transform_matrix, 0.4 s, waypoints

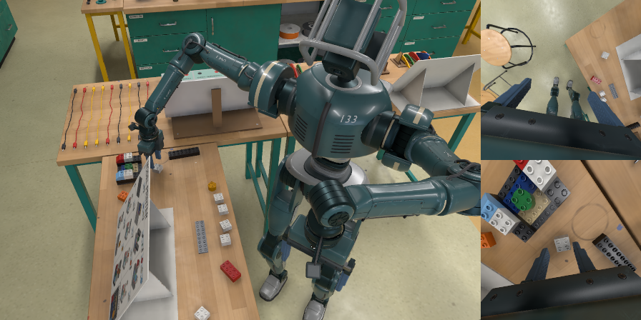R 254 -590 55, 0 0 -100, -97 -25 0, 46. L 529 160 371, 0 0 -100, 0 -100 0, 110. Base. Camera 935 243 1044, -61 -39 -69, -55 84 1
right matrix: 0.250 -0.968 0.004 0.254 -0.968 -0.250 -0.003 -0.590 0.004 -0.003 -1.000 0.055; gripper: 0.046
left matrix: 1.000 0.001 0.000 0.529 0.001 -1.000 0.000 0.160 0.000 0.000 -1.000 0.371; gripper: 0.110
base: 0.000 0.000 0.000

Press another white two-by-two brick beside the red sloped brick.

right matrix: 0.225 -0.974 -0.002 0.249 -0.974 -0.225 0.001 -0.587 -0.001 0.002 -1.000 0.047
left matrix: 1.000 0.000 0.000 0.530 0.000 -1.000 0.000 0.160 0.000 0.000 -1.000 0.371
